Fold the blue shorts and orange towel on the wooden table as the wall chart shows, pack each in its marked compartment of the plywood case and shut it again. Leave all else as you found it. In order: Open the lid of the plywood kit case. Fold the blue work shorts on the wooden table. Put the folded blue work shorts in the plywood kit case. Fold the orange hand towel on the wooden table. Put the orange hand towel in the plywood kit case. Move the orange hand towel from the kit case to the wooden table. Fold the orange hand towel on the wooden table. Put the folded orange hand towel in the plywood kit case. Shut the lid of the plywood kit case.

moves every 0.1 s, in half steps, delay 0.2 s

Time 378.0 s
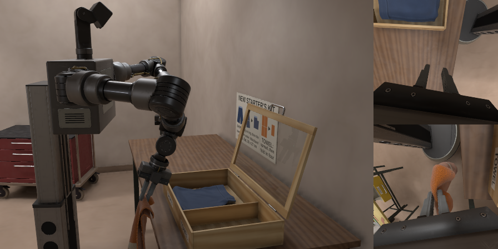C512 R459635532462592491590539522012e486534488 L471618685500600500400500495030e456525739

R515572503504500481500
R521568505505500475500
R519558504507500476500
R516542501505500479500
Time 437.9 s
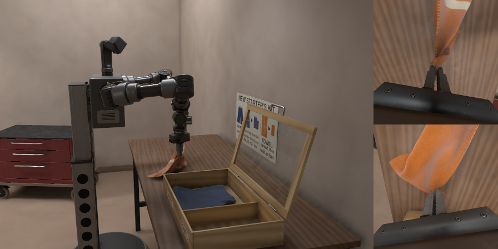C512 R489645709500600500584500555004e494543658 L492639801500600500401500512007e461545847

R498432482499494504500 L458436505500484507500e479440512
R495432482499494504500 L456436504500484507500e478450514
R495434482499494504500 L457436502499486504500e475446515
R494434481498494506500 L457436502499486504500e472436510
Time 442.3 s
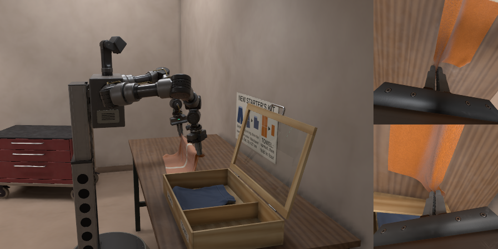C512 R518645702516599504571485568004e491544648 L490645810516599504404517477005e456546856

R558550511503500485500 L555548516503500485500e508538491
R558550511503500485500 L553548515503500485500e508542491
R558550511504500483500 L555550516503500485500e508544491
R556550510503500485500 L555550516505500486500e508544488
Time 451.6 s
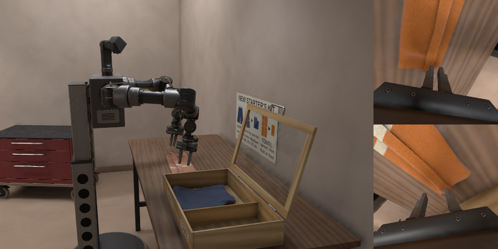C512 R495661707483597486591510459042e497562666 L475660800481598495405480477011e461562849

R513510514492538502500 L521510495499500504500
R514512512492540502500 L519512494501500506500
R514510515492540502503 L521510495500500507497
R514512515493538503500 L521510495498500506500
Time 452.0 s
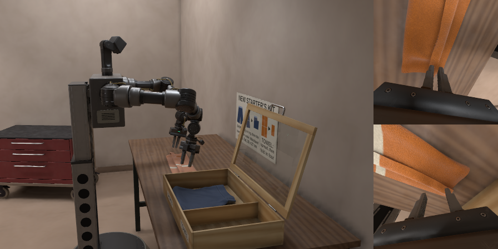C512 R497663710477596486576509435045e498563671 L478663799476597494406476477011e463563845

R513512514493538503500e502510521 L519512496498500506500
R514512515492540502500 L519512496498500506500
R514510515492540502503 L521512495498500506494
R514510515492538502500 L521512495498500506500
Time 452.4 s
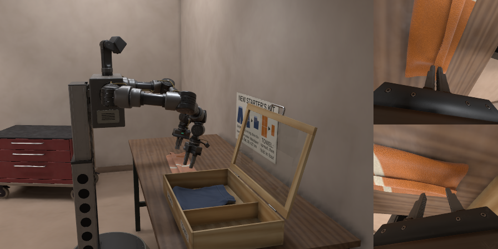C512 R500665712471595488555506417048e498567674 L483665798472596493407471477006e465565839

R513510514494534501500 L518510495499500504500
R509508511494528501500e498502513 L513506495499500504500
R504518505497518501500e501500513 L507516497
R496536502 L497536498
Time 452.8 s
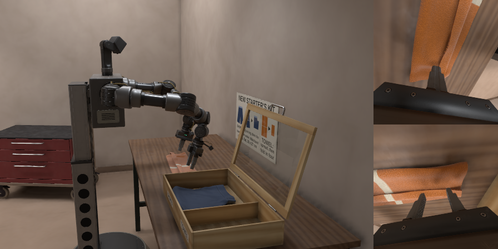C512 R503668716467594491531502405051e498570678 L487667797468594492408467478000e467568833

R491546499500502500500 L491548499
R487540498 L488542496
R482526495 L483526496
R474512492 L475512495
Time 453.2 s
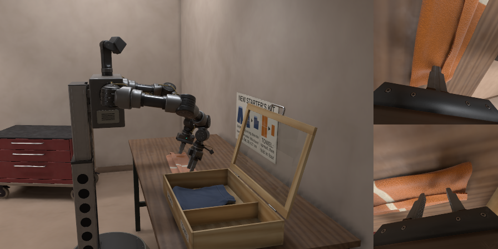C512 R502674716466594492523500403051e497572680 L487673797466594492409465478000e467573830

R464504492 L464504492
R460500492 L458500490
R458500490 L456498489
R456500489 L458498490
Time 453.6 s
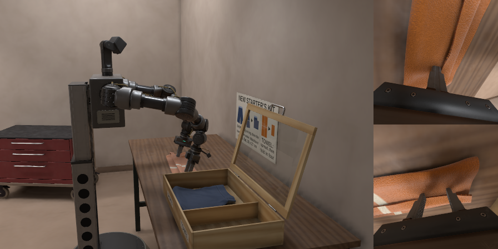C512 R498677715466594492523500403051e497575678 L482677796467594492409466478000e466575832

R456500489 L456500489e495498518
R455498491 L455500491
R455496491 L456498489
R456496489 L456494489
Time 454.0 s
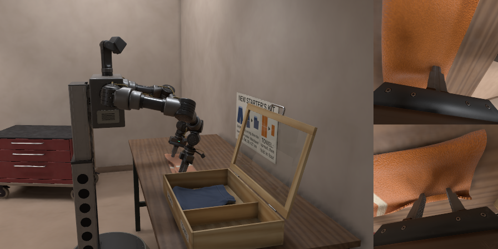C512 R489677713467594492523500403051e496576672 L473677793467594492409466478000e464576837

R459492489 L460490492
R461486490 L461484493
R466474493 L467474492
R473462493 L473462493
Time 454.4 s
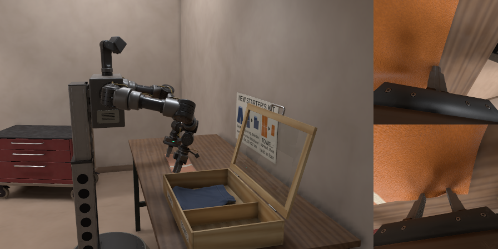C512 R481676711467594492523500403051e496576667 L465676791467594492409466478000e463576841

R483450496 L482452495
R492444497 L491444499
R497452501 L497452501
R500474500 L500474500
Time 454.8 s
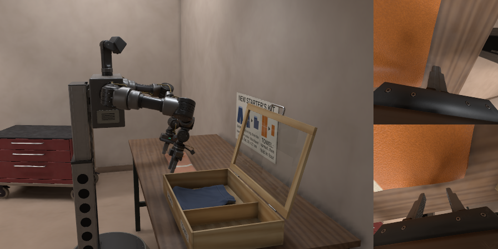C512 R475668709467594492523500403051e496571662 L459668790467594492409466478000e462570845

hold
hold
hold
R503500514499500497503 L495492514501500498500
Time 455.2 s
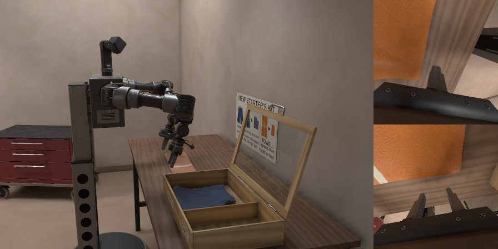C512 R475663709467594492523500403051e496568662 L459663790467594492409466478000e462568845

R507500529502502494505e507496529 L490482529502500494510
R515500549502502489500 L484470547502500489508
R518498561502502487507 L480464561502500487511e472460561
R518498569502502487500 L478458567502500487500
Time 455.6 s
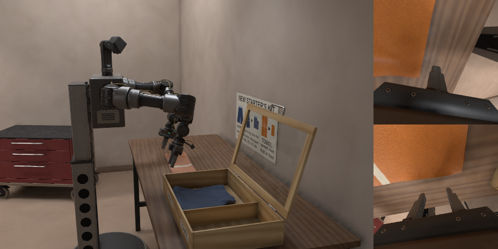C512 R476663713469595493523500403056e497568666 L458661794469595493408468478000e460565851

R521500568502504487500 L477458569504500488509
R521500568503504485500 L478456567504500488500
R519500567503504485505 L479458566504500488504
R519502567503502485500 L478458567505500486500
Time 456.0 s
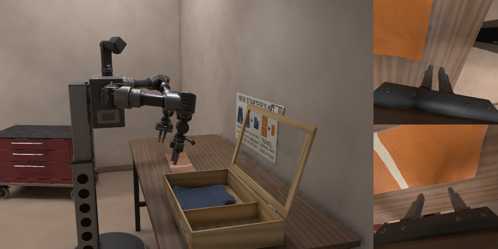C512 R480663726478597495521499402059e498568678 L453653807478597495405478477015e451557864

R521506565503502485500 L477456569505500486505
R520512562503502485500 L477456569502500487500e434460557
R520516560503502485500 L478458567502500487504
R518524559503502485500 L478458567505500486500e428460552
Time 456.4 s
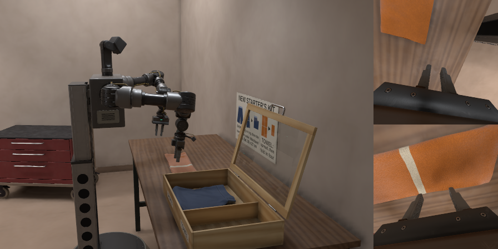C512 R484664738486599497519499402064e497568686 L449645819487599497404486477024e443551874

R519530554505500486503 L479460566504502488500e427454542
R515530542504500488500 L482464554502500489500e433460537
R510524528503500492500 L487474540503500492500
R504514515502500494500 L492486522
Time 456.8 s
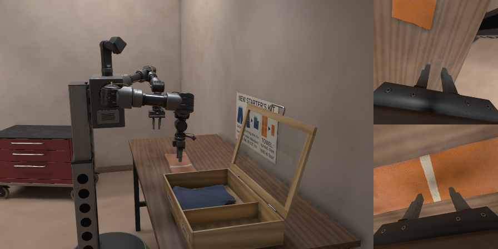C512 R487668750496600499518500402065e496571697 L445637832496600499403496477028e428543885

L498496506501500498503
hold
R500500500 L501500498
hold
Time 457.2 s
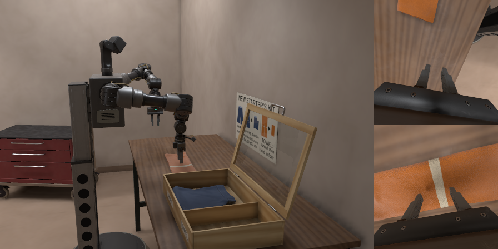C512 R488672754500600500518500402067e495574701 L443633838500600500403500477028e421540888

hold
hold
hold
R503516502
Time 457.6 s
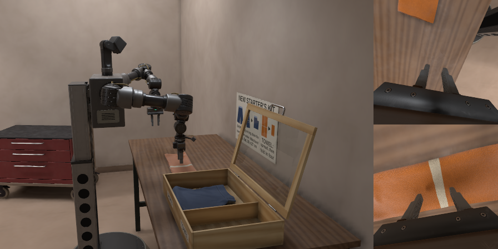C512 R489672754500600500518500402067e495574701 L443633838500600500403500477031e421540889

R507530505
R505536503
R503530499
R501522498
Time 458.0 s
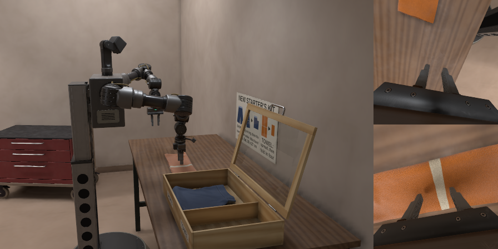C512 R489675755500600500518500402067e494576702 L443633838500600500403500477031e421540888

R500514500
R500508500500500500497
R500508500
hold
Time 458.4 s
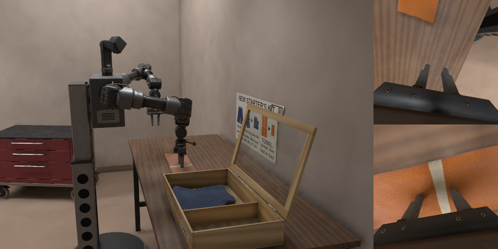C512 R489679755500600500518500402067e493579703 L443633838500600500403500477031e421540888

hold
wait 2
R501506498500500500494
hold
R500506500500500500494
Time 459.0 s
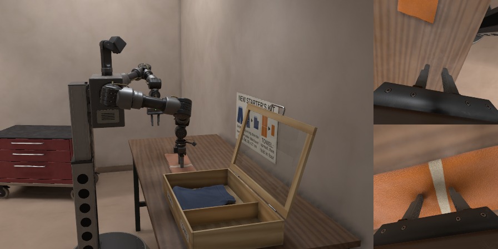C512 R489679755500600500518500402065e493579703 L443633838500600500403500477031e421540888

hold
R498506499500500500491
hold
R499508497500500500503
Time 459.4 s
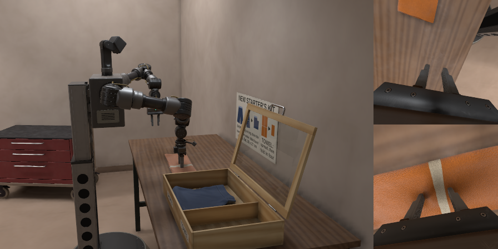C512 R489679755500600500518500402053e493579703 L443633838500600500403500477031e421540888

hold
R499506497500500500494
hold
R499506497499500502490
hold
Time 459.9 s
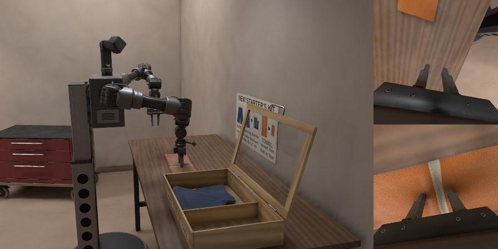C512 R489679755500600500518500402054e493579703 L443633838500600500403500477031e421540888

R498506499500500500503
hold
R498506499500500500494
R501506498499500502490
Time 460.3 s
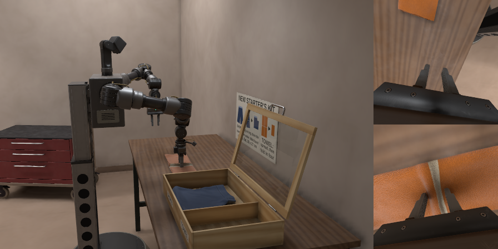C512 R489679755500600500518500402046e493579703 L443633838500600500403500477031e421540888

R500508500499500502496
R500508500500500500503
R498506499500500500495
R499506497500500500490
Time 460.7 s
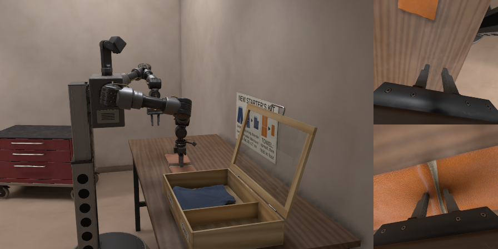C512 R489679755500600500518500402038e493579703 L443633838500600500403500477031e421540888

R499506497500500500490
R499506497500500500496
R498506499500500500503
hold
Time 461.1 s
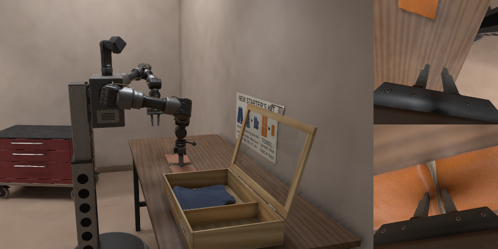C512 R489679755500600500518500402031e493579703 L443633838500600500403500477031e421540888

R498506499499500502490
R499506497499500502490
R499508497500500500490
hold
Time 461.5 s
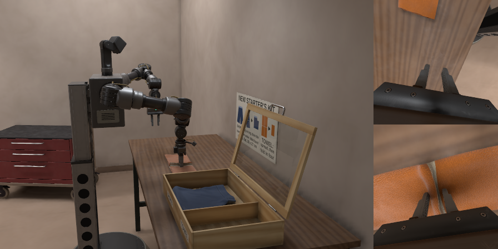C512 R489679755500600500518500402025e493579703 L443633838500600500403500477031e421540888

R500506500500500500493
hold
hold
hold
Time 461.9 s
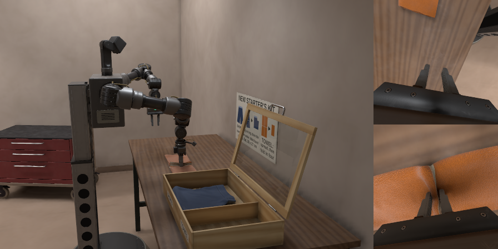C512 R489679755500600500518500402020e493579703 L443633838500600500403500477031e421540888

R499506497500500500490
R499506497500500500490
R498508499499500502497
hold
R498508499500500500493
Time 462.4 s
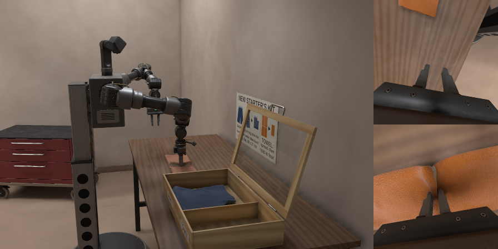C512 R489679755500600500518500402014e493579702 L443633838500600500403500477031e421540888

R498506499
hold
hold
R500508500501500503494
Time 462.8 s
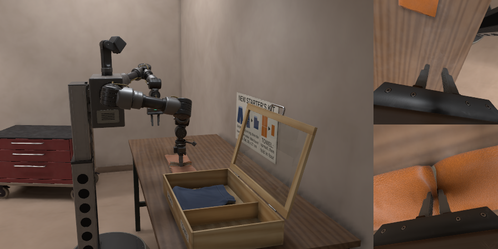C512 R489679755501600500518500402013e493579703 L443633838500600500403500477031e421540888

R500508500501498503494
hold
R498508499500500500500
hold
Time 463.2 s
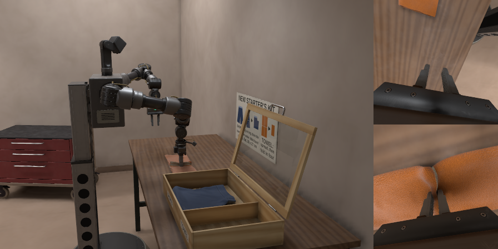C512 R489679755500600500518500402013e493579703 L443633838500600500403500477031e421540888

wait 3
R500502500
R500496500
R498486499e504484498
R498476499
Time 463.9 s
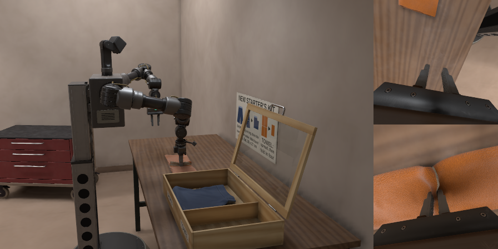C512 R490679755500600500518500402012e493579703 L443633838500600500403500477031e421540888

R500466500
R500458500
R500450500
R499448497
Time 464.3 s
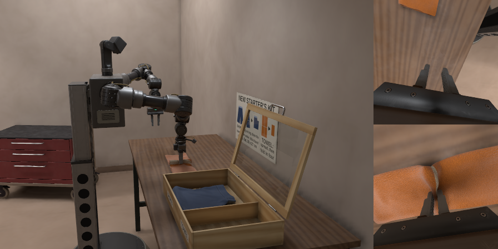C512 R489672755500600500518500402011e494574702 L443633838500600500403500477031e421540888

R500448500
R500450500
R500456500
R500468500
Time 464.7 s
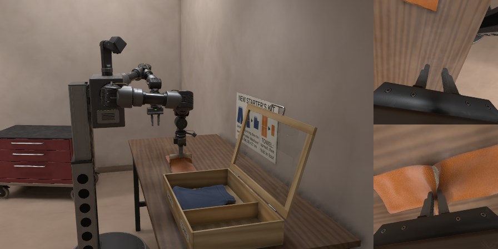C512 R489663755500600500518500402011e495568701 L443633838500600500403500477031e421540889

R500482500
hold
hold
hold
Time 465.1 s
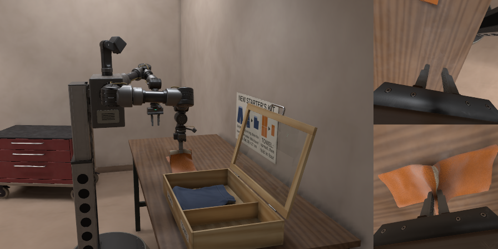C512 R489658755500600500518500402011e496564700 L443633838500600500403500477031e421540889

hold
R500488500
R500474500
R500456500e501458498
R498444499e500434500
R498438499e497430501
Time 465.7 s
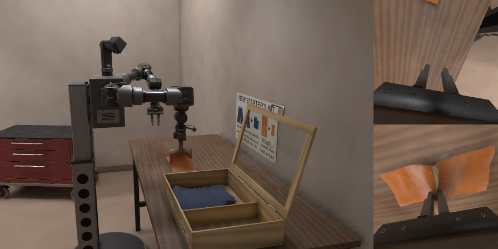C512 R490655755500600500518500402011e496562700 L443633838500600500403500477031e421540888

R498438499e497438493
R501436498e493434495
R501438498e491436499
R498438499e491442496
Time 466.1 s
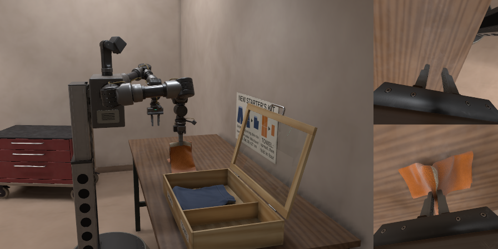C512 R489644755500600500518500402011e496550699 L443633838500600500403500477031e421540888

R497438501
R498438499
R501438498500498500500
R501440498500494500500
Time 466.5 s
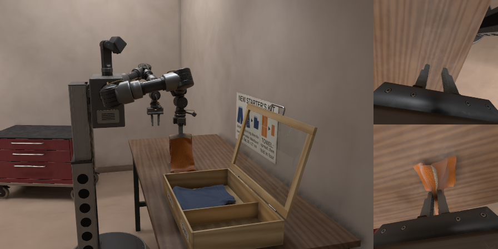C512 R489631755500600500518500402011e494538699 L443633838500600500403500477031e421540888

R499448497500490500500e485448494
R499456494500480500500e482444495
R500462493500472500500e483450493
R500466490500468500500e486462488
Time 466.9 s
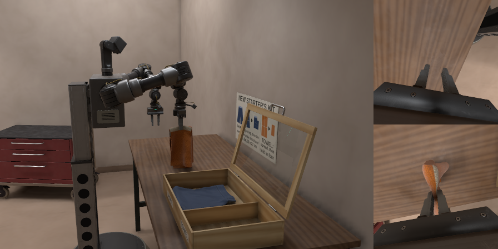C512 R489620754500600500521500402011e492529697 L443633838500600500403500477031e421540888

R501468488500468500500
R502468489500466500500
R502470489502466501500
R502474487500466500500
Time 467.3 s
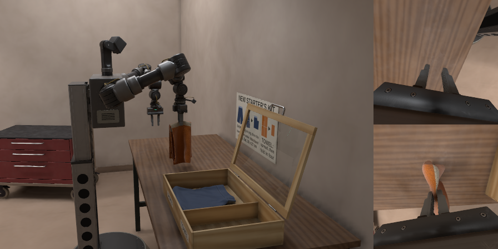C512 R489612752500600500544500410011e488519694 L443633838500600500403500477031e421540888

R501480484500468500500
R503484482500468500500
R503488482500468500500
R503488482500466500500
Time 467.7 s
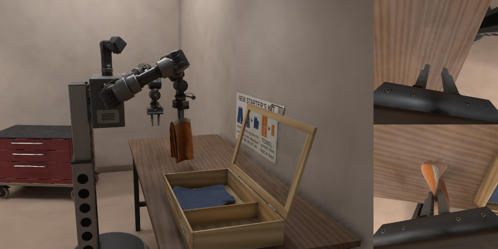C512 R490607750500600500561500421011e487516692 L443633838500600500403500477031e421540888

R503488482500466500500
R503486482500468500500
R503486482500468500500
R503488482500468500500
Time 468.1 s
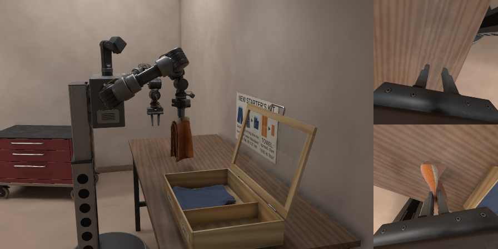C512 R491605746500600500578500437010e486514688 L443633838500600500403500477031e421540889

R504488481500466500500
R504486481499466502500e491482484
R503486482499466502495
R503488482500468500500e495492482
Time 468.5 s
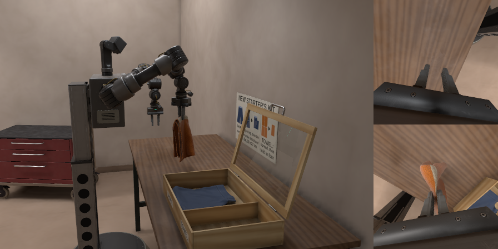C512 R491603743500600500590500456009e485511684 L443633838500600500403500477031e421540889

R503488482500468500500e498498479
R504486483500466500500
R505486482500466500500
R504486481500466500500
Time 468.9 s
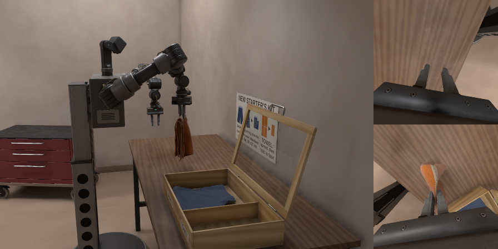C512 R492600739500600500597500477009e484509681 L443633838500600500403500477031e421540888

R501488481500466500500
R503486482500466500500
R503486482500466500500
R503486482500466500500
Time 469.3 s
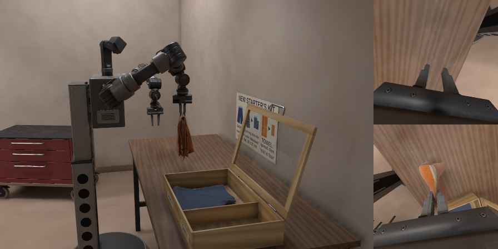C512 R493597736500600500600500501009e483507677 L443633838500600500403500477031e421540888

R503488482500466500500
R503488482500468500500
R503488482499468502500
R503490485499474502500
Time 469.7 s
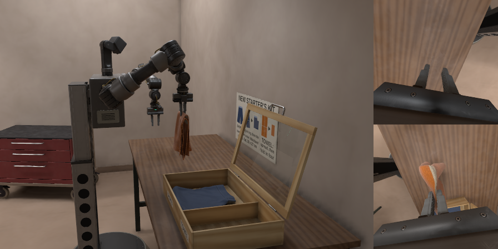C512 R493595732500600500597500524009e481505674 L443633838500600500403500477031e421540888

R502492489500480500500
R502494494500488500500
hold
hold
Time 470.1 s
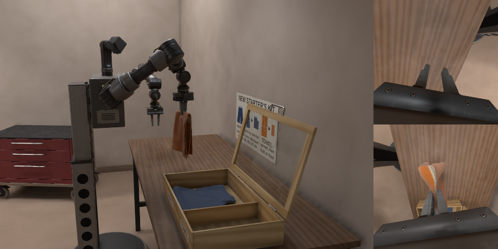C512 R494593729500600500591500541009e480504671 L443633838500600500403500477031e421540888

hold
hold
hold
hold
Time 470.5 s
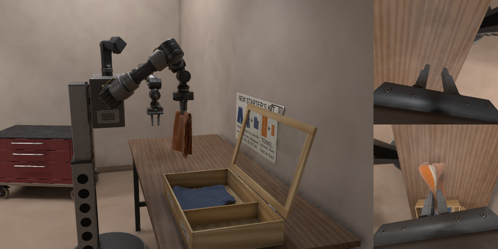C512 R494593729500600500590500543009e480504671 L443633838500600500403500477031e421540888

hold
hold
hold
hold
